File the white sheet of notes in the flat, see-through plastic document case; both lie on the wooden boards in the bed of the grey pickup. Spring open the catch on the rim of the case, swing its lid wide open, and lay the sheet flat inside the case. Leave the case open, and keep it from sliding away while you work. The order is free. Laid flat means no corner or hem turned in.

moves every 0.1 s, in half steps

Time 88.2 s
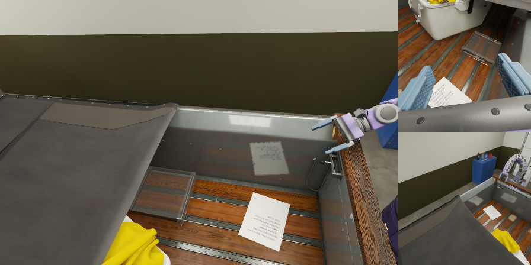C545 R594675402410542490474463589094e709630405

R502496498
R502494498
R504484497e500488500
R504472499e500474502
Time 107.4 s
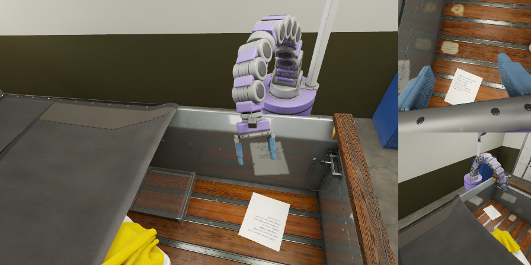C545 R531657369507581442400502491094e552589458

R504494506 B499501495
B496503483
B495503481
hold
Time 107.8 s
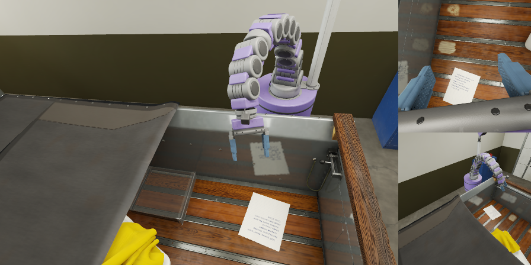C545 R525657374505581442400502495094e550589461

hold
hold
hold
hold
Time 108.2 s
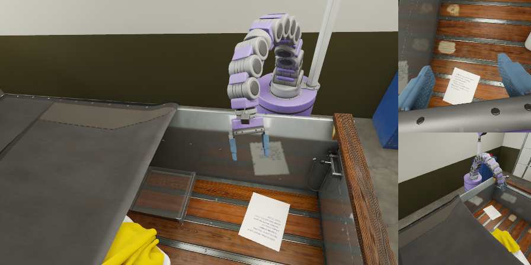C545 R526657373505581442400502495094e550589461

hold
hold
hold
hold
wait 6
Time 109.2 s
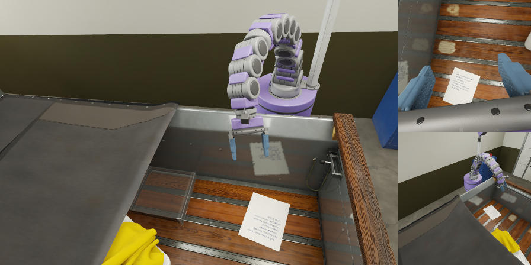C545 R525657373505581442400502495094e550589461

B499500498
B498501494
B497501491
B498501492
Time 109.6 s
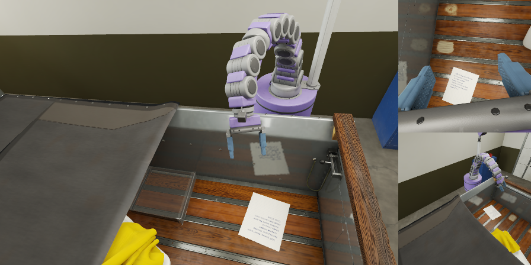C545 R523657376503581442400502497094e550589463

B500500502
B500495514
B497486529
B495478541
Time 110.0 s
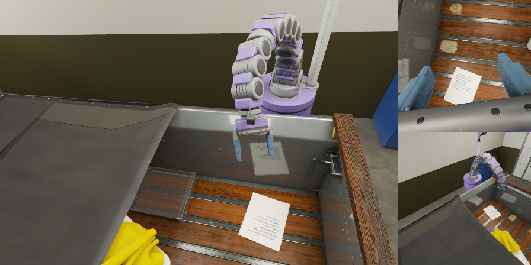C545 R531657372506581442400501491094e550589462

B494475546
B495478540
B497487523
hold
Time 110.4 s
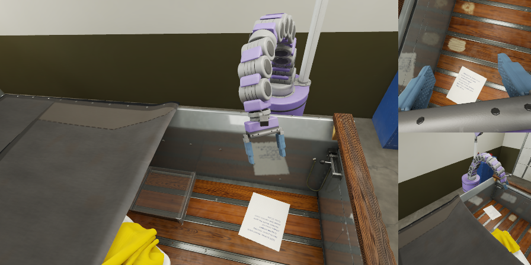C545 R539657370512581443402502481094e551590461

hold
hold
hold
hold
hold
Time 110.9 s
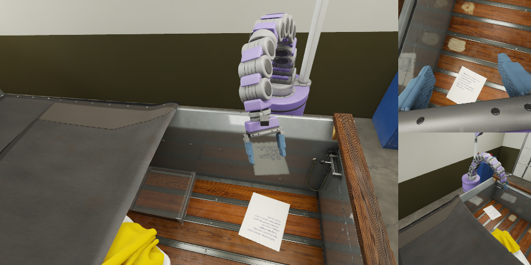C545 R539657371512581443402502481094e550589461

R498498502
R502502498498500498500
R508508493
R513514487496500496500
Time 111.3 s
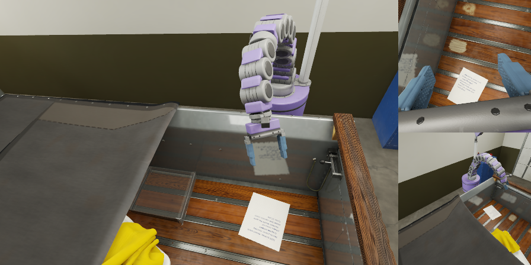C545 R540658369513581442402502481094e551590460

R519524479495500492500
R522532475493502490500e508526472
R524540471491504489500
R522550471491508489500
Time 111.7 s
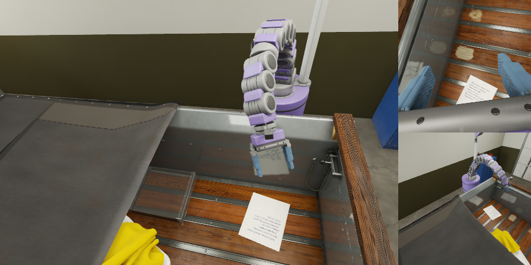C545 R545667362518576437402509483094e551595456

R520558469491510487500e508542464
R514566471493514488500e512546463
R506578476495520490500e510552463
R495592486497526492500e510556467
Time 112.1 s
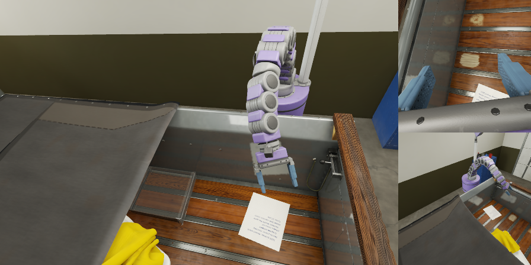C545 R548683356516572432402517495094e552605449

R482608497501532492500e510562463
R463620510504536496500e510568463
R444634528510542501500e506574464
R421644549516550505500e500580464
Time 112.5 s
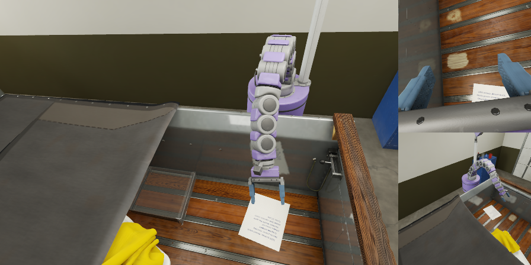C545 R539711359498575434405518524094e553618442

R396650565520554507500e492586465
R377640576520558507500
R369624582517558509500
R367604582513554509500
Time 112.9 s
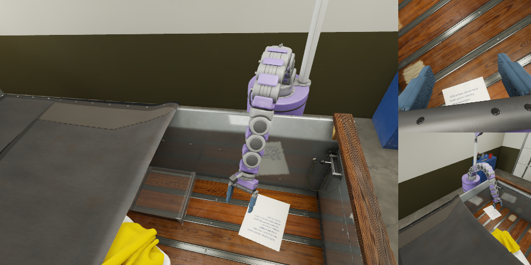C545 R513740373470581450421508561094e548636437

R368592582512552507500
R368582582512552505500
R374576586510550505500
R382572591510548507500
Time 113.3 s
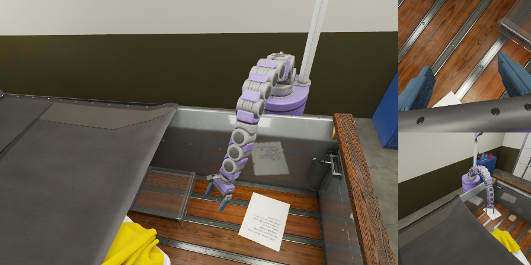C545 R486758391453584472449500586094e535653437

R389570601510546507500
R401564604510544505500
R415564611512542505500
R425560609510540505500
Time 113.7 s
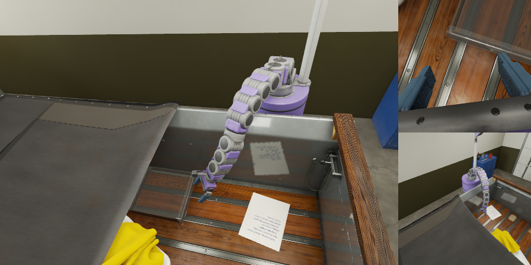C545 R466773413445583495479492597094e525668439

R437558608512538503500
R447550607512536501500
R458544597510532501500
R468540592510528501500e461544520
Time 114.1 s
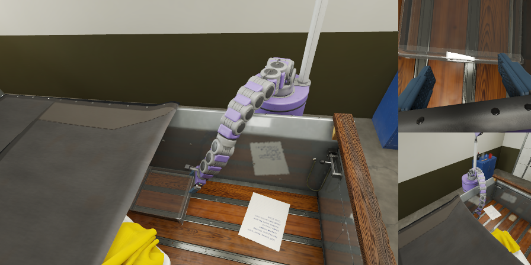C545 R456784435446583516504483599094e518680443

R475534583508524501500e461534522
R479532575506520500500
R488526563506518498500
R491516546506514498500
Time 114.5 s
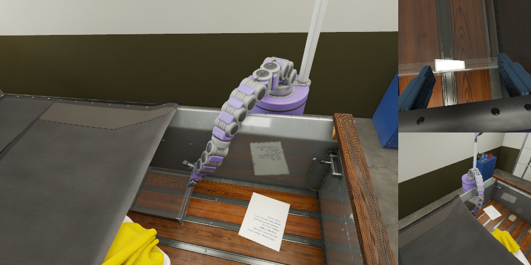C545 R453791449450582528518478596094e511687447

R492508532504510500500
R495504520
hold
hold
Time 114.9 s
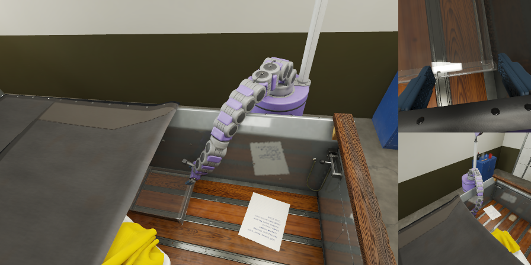C545 R452792453451582531521477595094e510689449

hold
hold
hold
R496500504
hold
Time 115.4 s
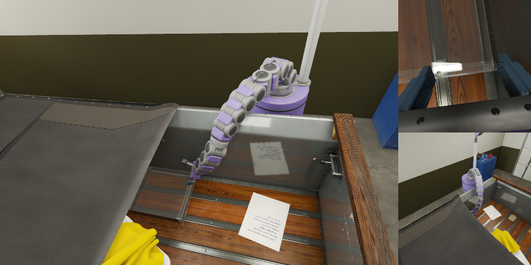C545 R452792453451581531521477595094e510689449

hold
hold
R492522507500502500500
R483546513498504500500
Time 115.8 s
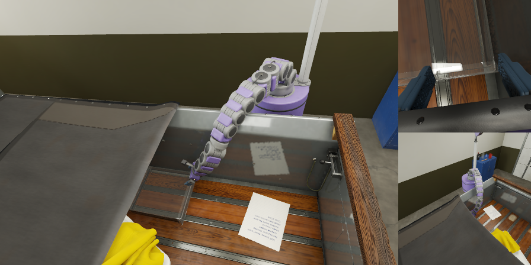C545 R451796453451582531522477595094e509691449

R485554515
R487542511
R494532508
R498526506500500500500
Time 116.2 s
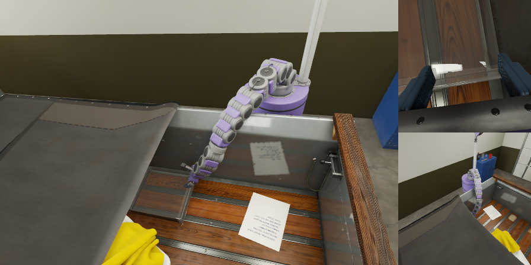C545 R449805455452582531523477595094e508702451

R498520500
R500518500
R500512502
hold
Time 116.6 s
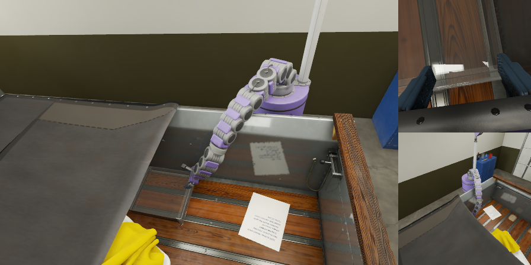C545 R448807455451582530523479595093e508705452

R500510502502500498500
hold
R504508500
R524508496
R547508489
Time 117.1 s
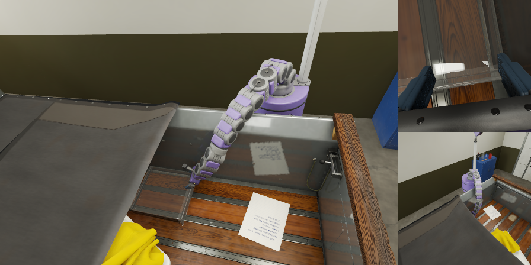C545 R451807454451582530524480595093e509705451

R561508488
R561508490
R561508492
R559508492
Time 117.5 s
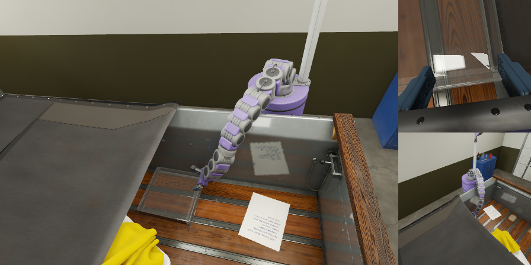C545 R463807451450582529524481595093e518702445

R561508492
R563506494
R561506494
R559506494
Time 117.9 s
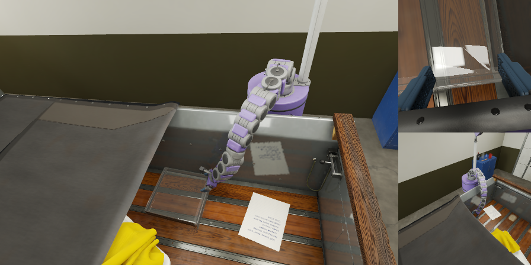C545 R475807447450582529524480595093e526700441

R561506494
R561506494
R561506492
R559506492
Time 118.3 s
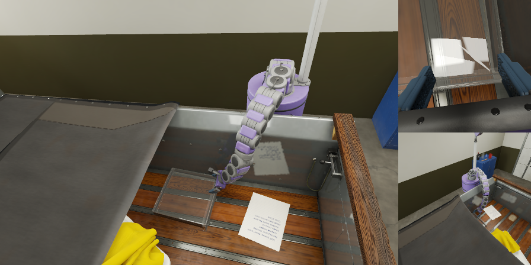C545 R487807445451582529524480595093e535699436

R559506492
R559506492
R561506492
R561506494
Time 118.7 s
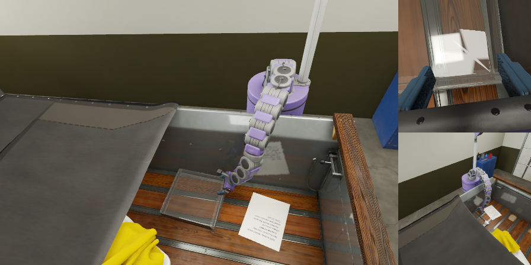C545 R497807442450582529524480595093e544698432

R559506494
R559506494
R559506494
R559506494
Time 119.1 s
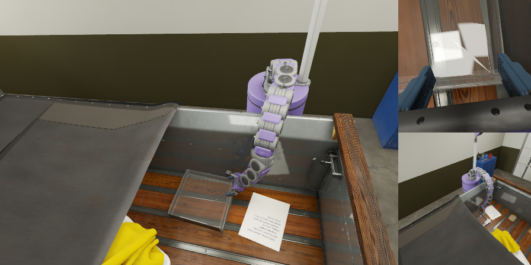C545 R511807438450582530524480595093e553697429

R559506492
R557506494
R536506498
hold
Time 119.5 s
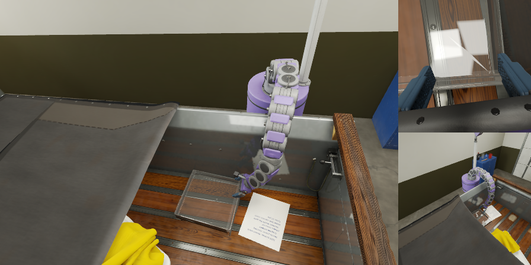C545 R519807436450582530524480595093e562697426

hold
R506494502512486497500
R510482501520472497500
R510472499522468497500
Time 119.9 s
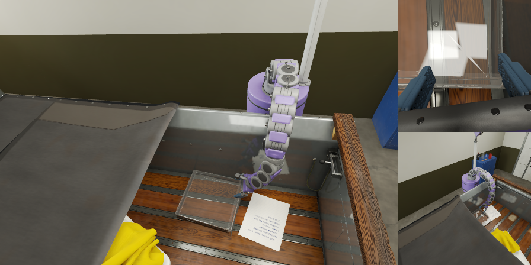C545 R521805435447580530512472595094e564696425

R506468498520470499500
R505474492518470499500
R503482486518468501496
R499492482516470501500
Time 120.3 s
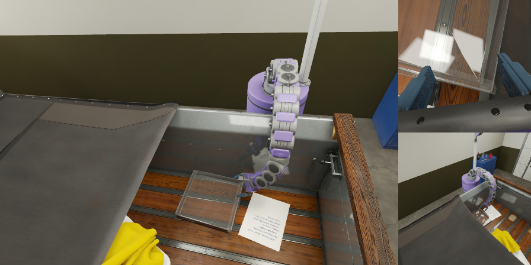C545 R522801434441576528493460591094e568694424

R499500480516470501493
R497502480518470501500
R497502480516470501500
R497504482516470501500
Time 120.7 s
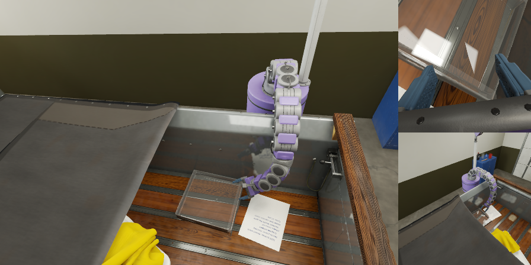C545 R521802428434572523471448580087e572697423

R497504482516470501495
R497504482518470501500
R497504478518468499497
R499504478516470499500
